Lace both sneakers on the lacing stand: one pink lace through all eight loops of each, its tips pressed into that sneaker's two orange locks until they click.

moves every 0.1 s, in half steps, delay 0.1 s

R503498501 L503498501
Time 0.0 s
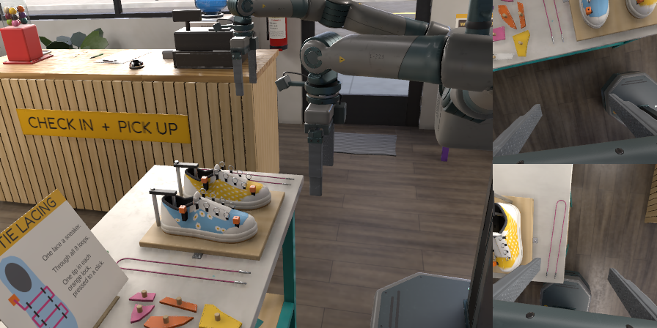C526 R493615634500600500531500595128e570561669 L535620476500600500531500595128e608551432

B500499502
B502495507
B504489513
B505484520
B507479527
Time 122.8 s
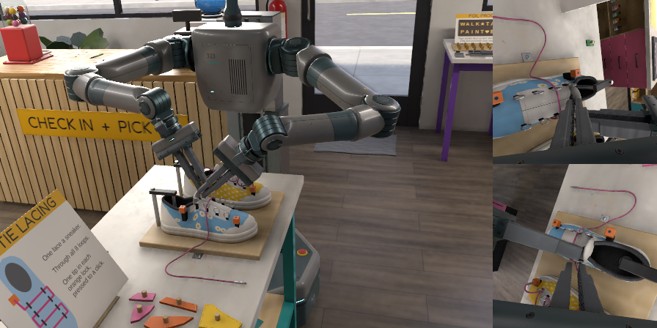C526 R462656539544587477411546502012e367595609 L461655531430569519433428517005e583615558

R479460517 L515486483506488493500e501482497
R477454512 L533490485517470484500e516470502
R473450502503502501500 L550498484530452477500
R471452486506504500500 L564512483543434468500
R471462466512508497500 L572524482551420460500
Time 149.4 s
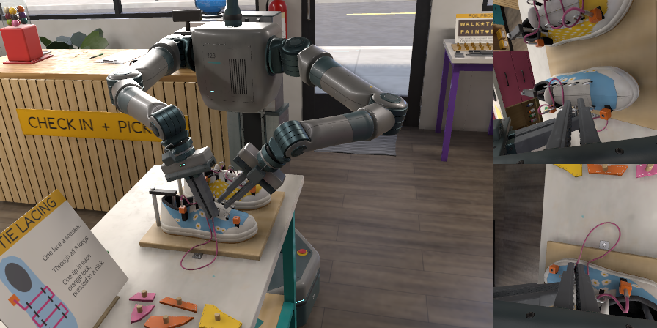C526 R470662513534594489410535527005e404596594 L475658522433572518570570482012e589615561

L483518505
R503496512 L486512502
hold
hold
hold
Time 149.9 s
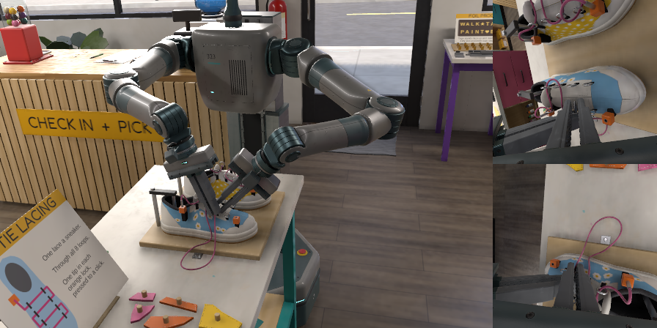C526 R471662515534594489410535527005e401596594 L472662522433572518570570482012e587617560

L499496503498500501488
hold
hold
hold
R498498505500500500510
R498498505500500500507
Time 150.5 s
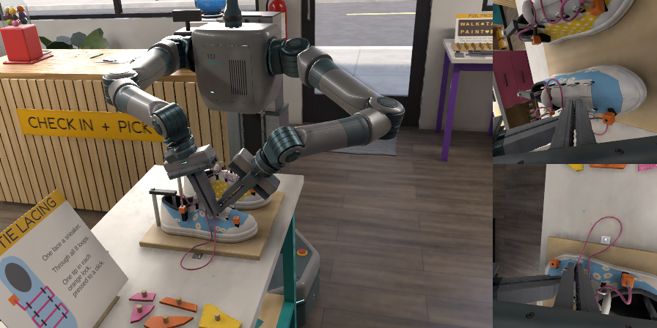C526 R471662515534594489410535527005e401596594 L472662522433572517569570481005e587617560

hold
hold
R498496505 L500498504
R493484503 L502498516
R487466501 L507494527
R479438502 L515478533
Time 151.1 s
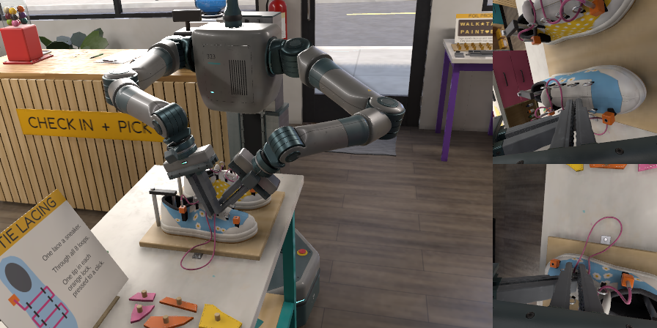C526 R471662515534594489410535527012e401596594 L472662522432572517569570482005e587617560

R481422507 L522464532
R502424525500496500500 L523460525498498501500
R524440544500492500514 L518466523496496501500
R533468549 L510478515496496500500
R527490541 L506486509
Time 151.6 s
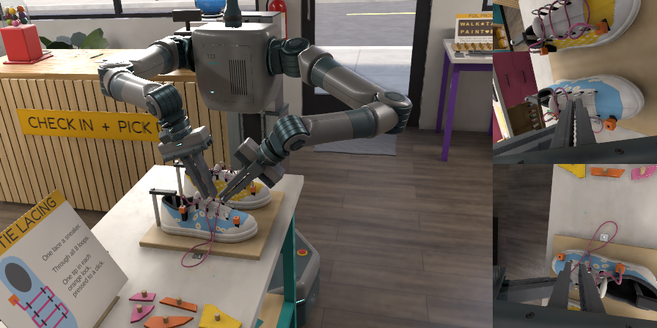C526 R470649518534594490410535526026e398588595 L476657528432572516569570482005e593615563

R513502527 L501494504498498501500
hold
L499498503
hold
hold
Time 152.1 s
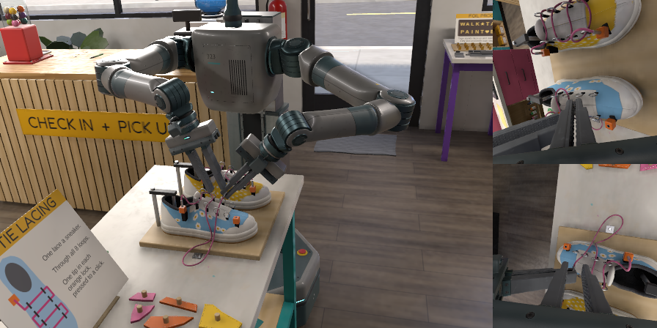C526 R473648523534594491410535524026e396588596 L476655528432572514569570482005e595614564

hold
R506514498502498499488
R510528494501498497500
R516536496
R513532499
R508522503
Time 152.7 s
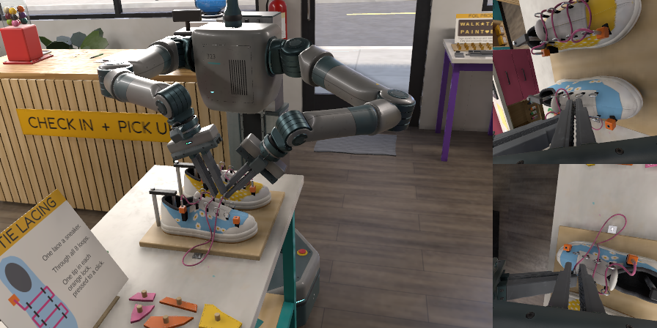C526 R474652522535593492410536524014e398590595 L477655528432572513569570482005e595614564

R504512505
R501506504
R501500502500500500486
hold
hold
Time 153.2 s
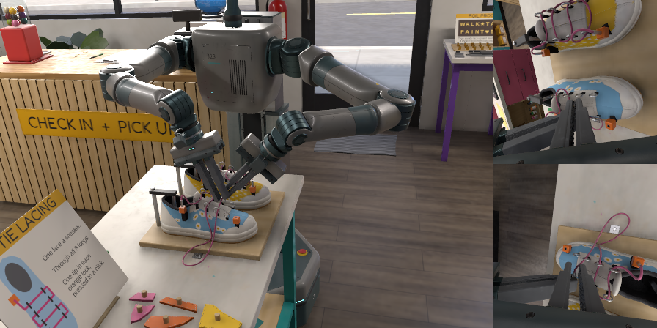C526 R476655522535593492410536523014e399592595 L477655528432572513569570482005e595614564

hold
L499498503500500500510
L499498503500500500507
hold
hold
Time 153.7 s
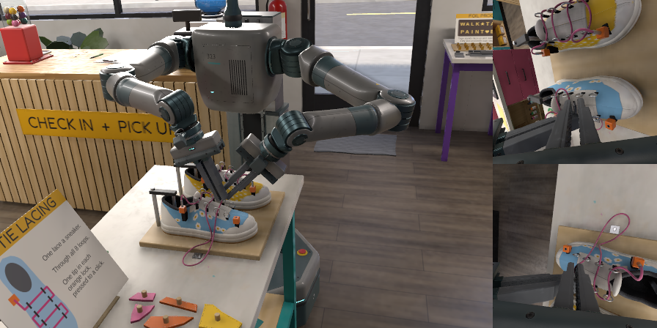C526 R476655522535593492410536523005e399592595 L477655528431572514569570482012e595614564

R497498503498500501500 L500496504
R492498501486502503500 L506492515
R485500500473504509500 L513490527
R481504501463504510500 L517490532499502498500
R479508502461504511500 L516496530497506499500
R486514502471502507500 L514502524499508498500
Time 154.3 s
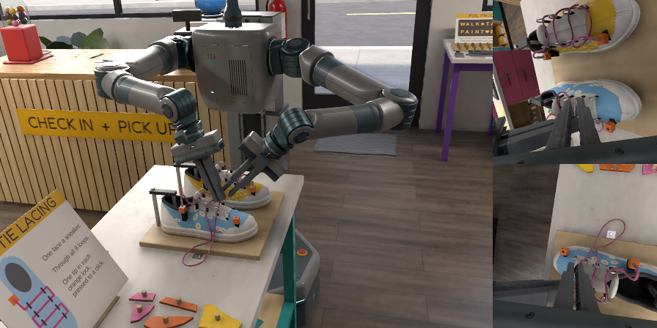C526 R474656521531593481409535521005e394590597 L478654531432572514569570482012e597613566

R493516503481500506500 L513508521500510500500
R498518512 L505512517500508500500
R503516523498500501500 L498514512500508500500
R506514530507500497500 L490512508
R507510534519498493500 L486512503
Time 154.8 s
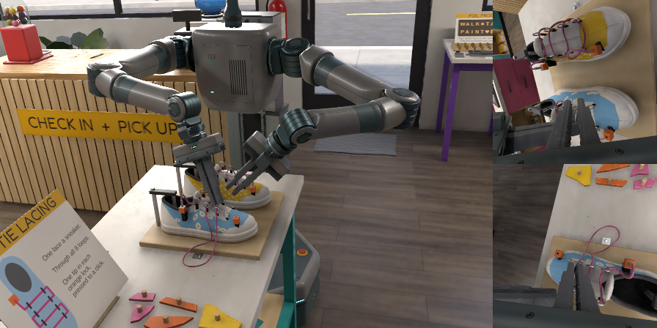C526 R473659522527591468407534517005e389590598 L480656535433572517569569478012e599614567

R508508531529496491500 L479518502e484508491
R506506526533496491500 L475524502e478506487
R506502519527496491500 L475524502e478512489
L479520502e481512490
R501498508 L486510503
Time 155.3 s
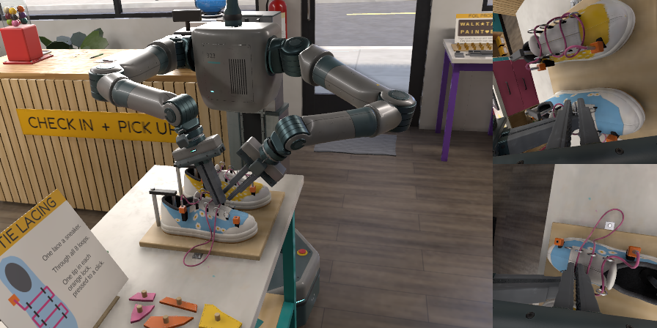C526 R474661527533593484409535521005e391593598 L477660535433572518568569477012e596615565

L493502503498500501488
hold
L499498503
hold
R500498504500500500510
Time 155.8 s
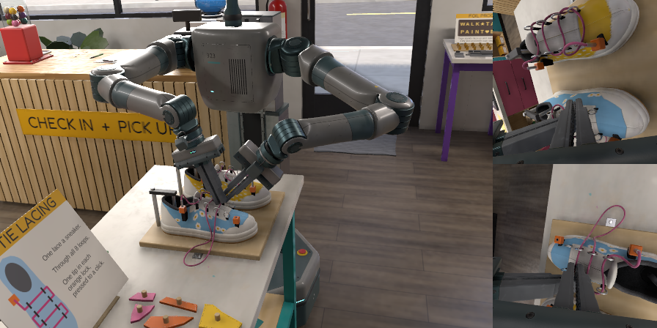C526 R474661528534593486409536522005e391593597 L475662535433572518568569477005e594616565

R500498504500500500507
R495496504 L500498504
R496482501 L501498513
R493466499 L505498524501500497500
R487450499 L509492533507504484500
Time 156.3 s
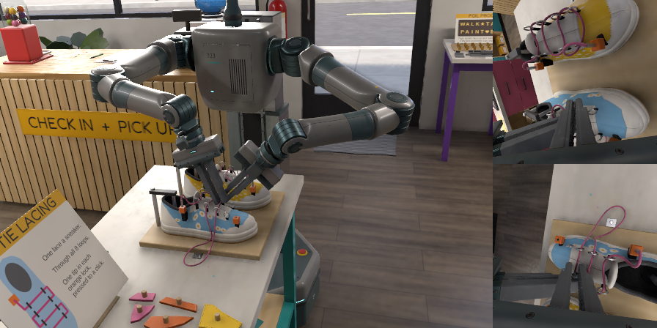C526 R474661528533593486409536521012e391593597 L475662535433572518568569476005e595616565

R480444504 L514478540513510469500
R467438509503500497500 L519446542519520456500
R452432515503500492500 L531412544522528448500
R437430521504500488500 L541374544525536449500
R432436530504500488500 L549348543524542452500
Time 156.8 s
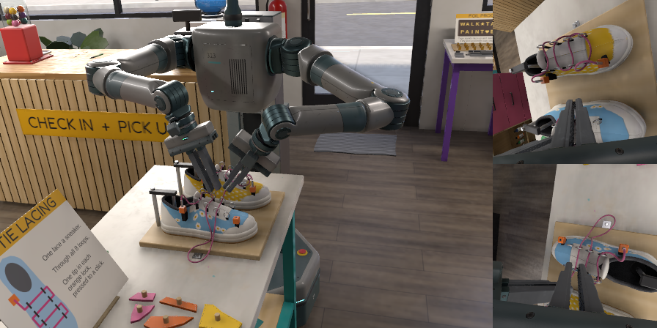C526 R470650528535593487410537522012e387588599 L478656542450581529579557476005e588610559

R448452542504498488500 L553332541524546454500
R474468554504498490500 L554328537521548457500e400386461
R507488566e463498519 L549346530514554466500e409378472
R531500572 L541374522502562478500e428374486
R541506570501500497500 L526428511483578500500e457384500
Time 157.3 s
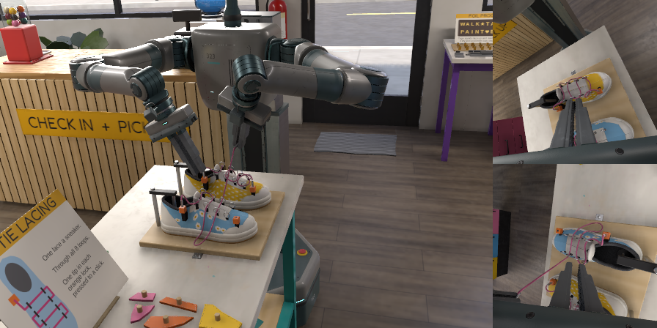C526 R461641536542590489413543522012e374586605 L488625549488585551583537458005e571590551

R541508559 L513482499465594525500e493398514
R527506541 L499526487451608545500e525442518
L490552480446616558500e552496518
L486564476442620564500e572538518
L484566476443620566500e587562523
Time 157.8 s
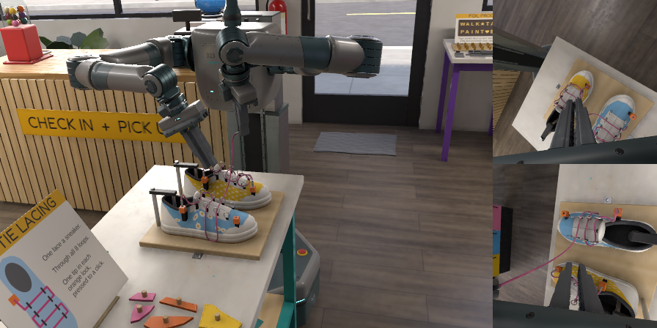C526 R468643546543590489413544523012e372585606 L491621549502595531533529410005e570573553

L483566474444620566500e596574530
L483564474446620563500
L482560471447616556500
R499498503500500500516 L482558466448614549500
R506500500 L483554464450608542500
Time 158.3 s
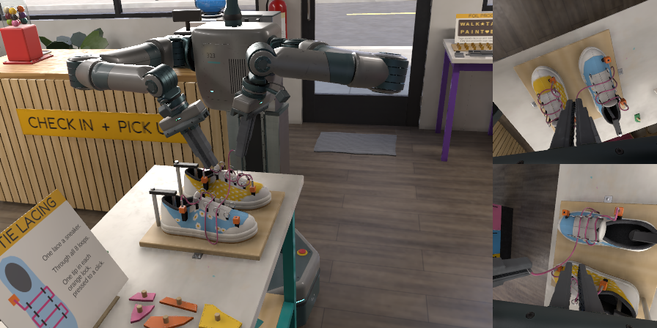C526 R468643546543590490413544523012e372585606 L488635543471596504448488415005e588587559

R517504495 L485552463452604537500
R530510490 L487550462453600534500e532552521
R545514484 L486552465455598533500e522550517
R556518479 L484554465456592531500e508558510
R558518479 L483550474465576525500e492562501
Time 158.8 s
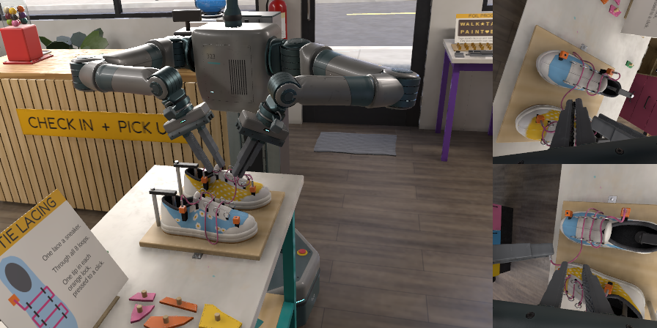C526 R472644545543590490413544523028e376587604 L485646535449586504416451479005e597600564

R553520481 L483546485473556518500e486556497
R536512488 L487530494483532511500e488542498
R519504494 Le493522499
hold
hold
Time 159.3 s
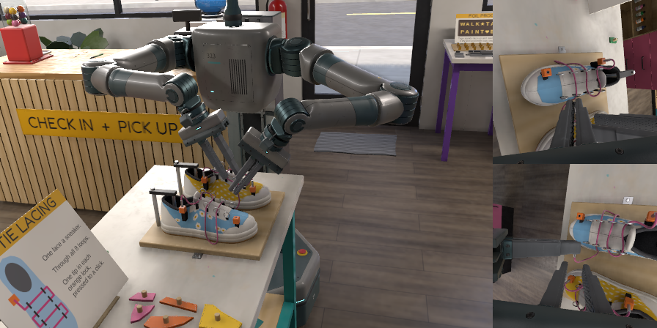C526 R482648541543590490413544523028e385588600 L482655531441580511423440520005e597609564

hold
L499498503
hold
R499500503500500500486
R504512499498500501500
R510526494
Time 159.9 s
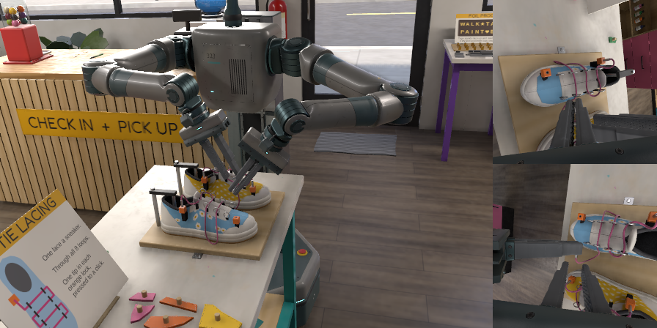C526 R482648540543590490413544523014e385588600 L482655531441580510423440520005e597609565

R513532490
R514532492
R509522496
R504514499
hold
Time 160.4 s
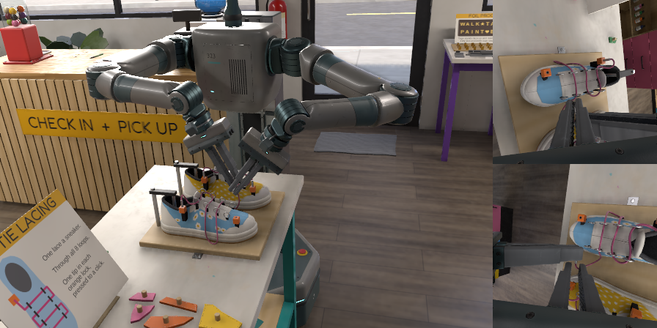C526 R485654539543590489413544523014e388592598 L482655531441580510423440520005e597609565

R501500502
hold
R501498504500502500486
R499498503
hold
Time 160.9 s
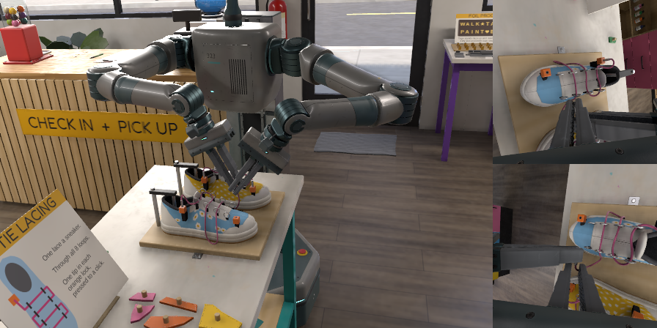C526 R485654538543590489413544523008e389592598 L482655531441580510423440520005e597609565

hold
L499498503500500500510
L499498503500500500507
hold
hold
